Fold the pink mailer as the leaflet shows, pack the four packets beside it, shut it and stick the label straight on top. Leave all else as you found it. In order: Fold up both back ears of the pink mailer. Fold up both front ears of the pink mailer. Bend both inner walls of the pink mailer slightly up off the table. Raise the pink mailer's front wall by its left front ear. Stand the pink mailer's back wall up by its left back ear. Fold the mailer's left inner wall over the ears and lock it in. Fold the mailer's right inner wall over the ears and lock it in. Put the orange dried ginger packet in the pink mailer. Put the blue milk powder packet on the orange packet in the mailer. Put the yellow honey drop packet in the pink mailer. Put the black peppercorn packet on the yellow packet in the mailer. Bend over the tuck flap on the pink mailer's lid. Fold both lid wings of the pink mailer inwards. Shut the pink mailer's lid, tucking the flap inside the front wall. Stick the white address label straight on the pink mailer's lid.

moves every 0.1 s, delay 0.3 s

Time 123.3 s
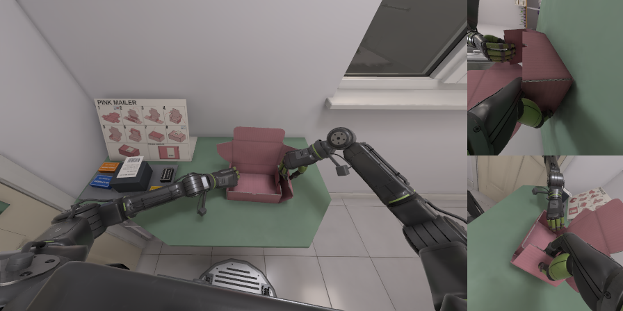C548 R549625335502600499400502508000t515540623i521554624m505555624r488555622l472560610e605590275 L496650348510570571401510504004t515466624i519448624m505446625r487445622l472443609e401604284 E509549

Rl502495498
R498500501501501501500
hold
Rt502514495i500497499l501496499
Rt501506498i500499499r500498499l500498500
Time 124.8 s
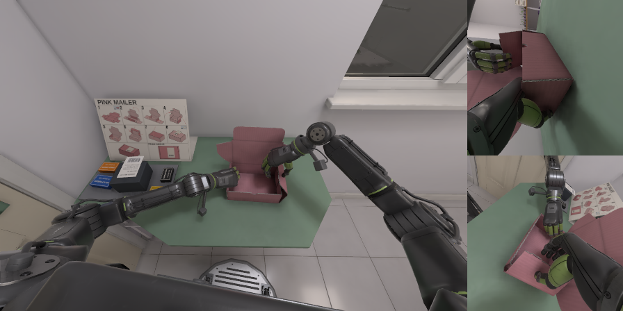C548 R540624336507600499401507509053t516509624i521578625m505578625r487577622l473581609e602591278 L496650348510570570401510504004t515466623i519448624m505446625r487445622l472443609e402604283 E509549

R523480500501500506500t500505501
R534476499501500508500t499510502
R538479498501499510500t499509502e521490484
R543488498500499511500t499507501
R547497498500500512500
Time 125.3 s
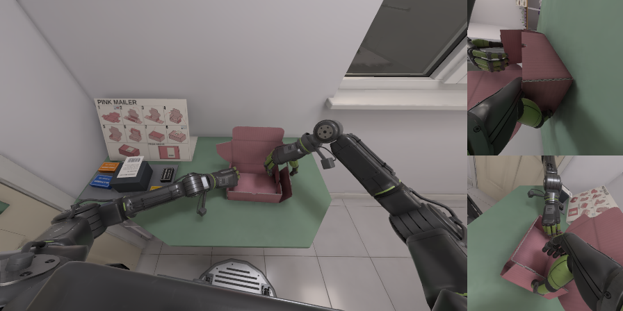C548 R547619336501600500400501509061t516504623i521581626m505580625r488581622l473584609e607588275 L496650348510570570401510504004t515466623i519448624m505446625r487445622l472443609e402604283 E509549

R550502497501500513500t500502500
R550505497501500513500
R542516498501500513500
R531530498501500515500
R515539499501500516500
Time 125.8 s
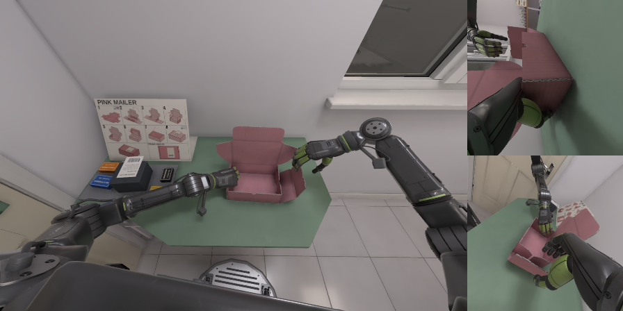C548 R571615335478598502403478508053t515512624i521581626m505580625r488581622l473584609e616587264 L496650348510570570401510504004t515466623i519448624m505447625r487445622l472443609e401604284 E509549

R500541500501500515500
R483532501501500513500
R470519503501500511500
R474509502501500507500
R488503501500500503500
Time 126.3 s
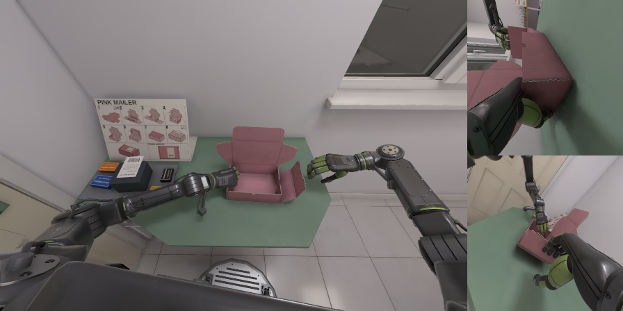C548 R580632335451587504413451507053t515512624i521581626m505580625r488581622l473584609e609596264 L496650348510570570401510504004t515466624i519448624m505447625r487445622l472443609e401604284 E509549

Rm499501501
hold
hold
R492498501501499504500
R482496504501499509500
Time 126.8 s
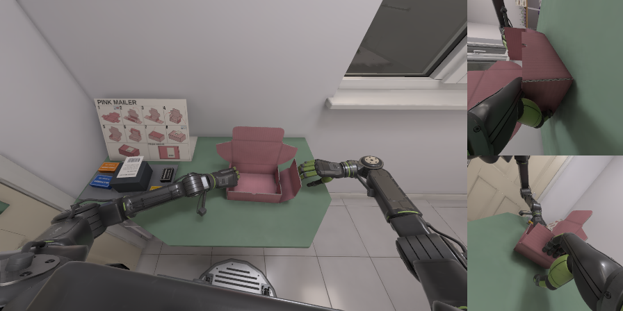C548 R571636336443582505419442507053t515512624i521581626m504581625r488581622l473584609e606600265 L496650348510570570401510504004t515466623i519448624m505447625r487445622l472443609e401604284 E509549

R476495505501499511500e489506506
R475496503501500510500
R476497502500500507500
R477498501
R479498501500500497500
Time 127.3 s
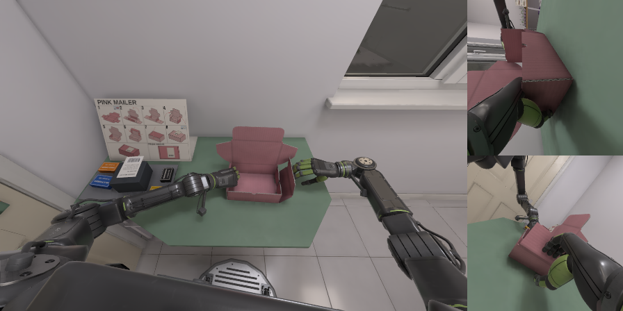C548 R564634337433574505426433505053t515512624i521580626m504581626r488581622l473584609e602602266 L496650348510570570401510504004t515466623i519448624m505447625r487445622l472443609e401604283 E509549

R480498501500500492500
R483499501499500489500
R485500501499500487500m501500500
R487500501499500487500m501501500
R487501501499500488500
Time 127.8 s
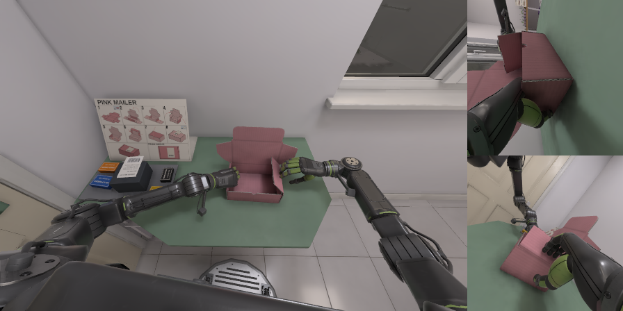C548 R552633338435576504424435505053t515512624i521580626m504580625r488581622l473584609e601604265 L496650348510570570401510504004t515466623i519448624m505447625r487445622l472443609e401604284 E509549

R487501501499500488500m500502500
R487500501499500487500e505492505
R488500501499500487500m500502500
R488501501499500488500
R491501501500500491500
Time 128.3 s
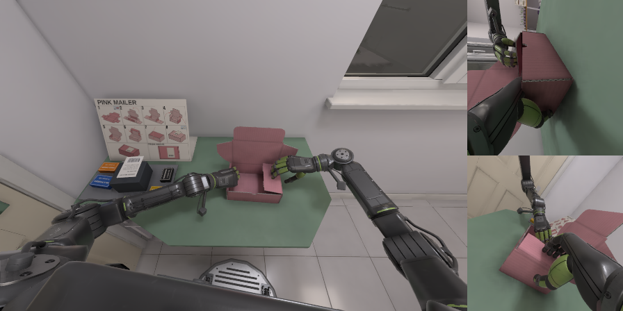C548 R546634338455589503411455506053t515512624i521580626m504580625r488581622l473584609e603601267 L496650348510570571401510504004t515466624i519449624m505447625r487445622l472443609e401604284 E509549

Rm499501501
hold
hold
R501507500505502498500t500505500i500495500m500496500r500495500l500493500
R503514500511505495500m500495500
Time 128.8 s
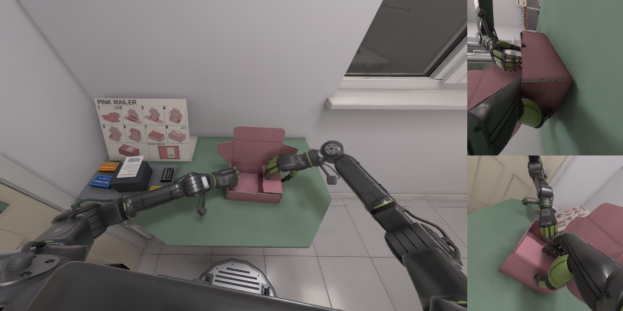C548 R543634339469595502405469507054t515512624i521580626m504582625r488581622l473584609e603599269 L496650348510570571401510504004t515466624i519448624m505447625r487445622l472443609e402604284 E509549

R504517500514505494500t500505500i500495500r500495500l500494500
R503516502514504494500t500504500i499500500m500495500r500494500l500494500
R502515503515504494500t500504500m500495500r500494500l500494500
R501513503515504494500t500504500m500495500r500494500l500494500
R501511503515504495500t500504500m501500500r500494500l500495500
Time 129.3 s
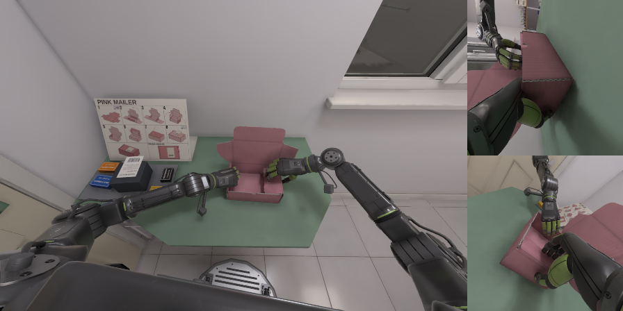C548 R544640340476595519404474507045t515517624i521577626m504577625r488576622l473577609e606602262 L496650349510570571401510504004t515466624i519448624m505447625r487445622l472443609e401604284 E509549

R502510503516503496500t500504500m500501500r500494500l500495500
R503508503516503496500t500504500m500501500r500499500l500496500
R503506503515503496500t500504500r500500499l500496500
R504504503514503497500t500504500l500496500
R504503503513503498500t500504500l500496500
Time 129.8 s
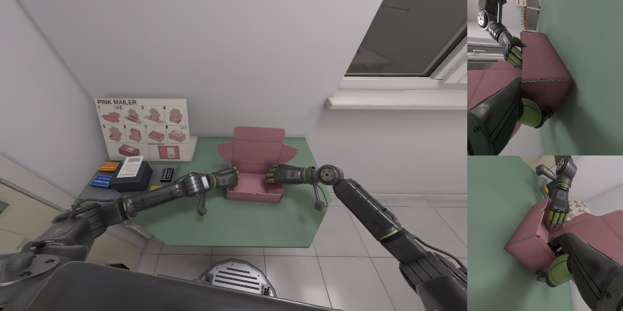C548 R545646342486588545402480508039t515522624i521579626m504575625r488569622l473569609e607605254 L496650349510570571401510504004t515466624i519448624m505446625r487445622l472443609e402604284 E509549

R503501502508504499500t500504500r500499500l500496500
R503500501503506500500t500504500r500499500l500501500
Rt500504500
Rt500504500
Rr500498499
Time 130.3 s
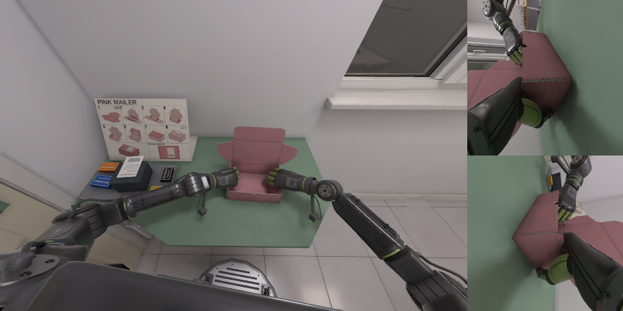C548 R547647344494576565402483510034t515529624i521579626m504576626r488571622l473564609e607608246 L496650349510570571401510504004t515466623i519448624m505446625r487445622l472443609e402604284 E509549

R502501501t499504500l499500500
Rr500499499
R502501501t500499500l499503500
R502504501t502512496i500492499m500495499r500498499l500507500
R502507501t503526488i500484497m500491497r500496499
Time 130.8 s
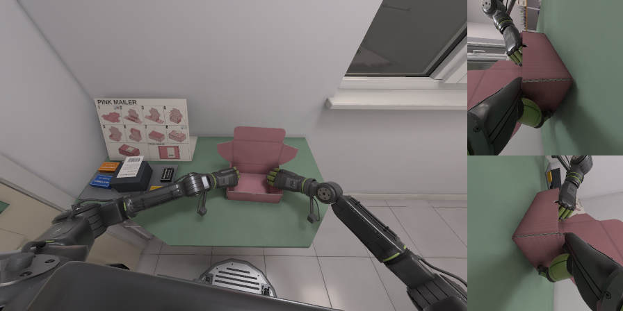C548 R547647344495575566402483512029t515534625i521580626m504577626r488573622l473567609e607608245 L496650349510570571401510504004t515466624i519448624m505446625r487445622l472443609e402604284 E509549

R501509500t505535481i500478495m500488496r500495499
R501511500t505533483i500481496r500495499
R500512500m500490497r500494499l500498500
R500512499i499485496m500492498r500496500
R500512499
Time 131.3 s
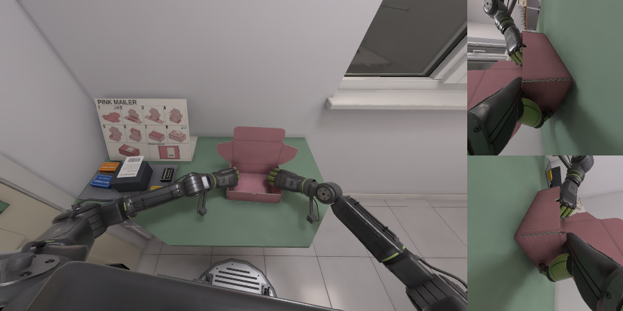C548 R548649345496576565402483514018t514539622i521572625m504572624r488571621l473574609e607609246 L496650349510570571401510504004t515466624i519448624m505446625r487445622l472443609e402604284 E509549

Rr500496499
Rl500501500
hold
hold
R499513500504497500500t505523489i500491498m500495499r500497500
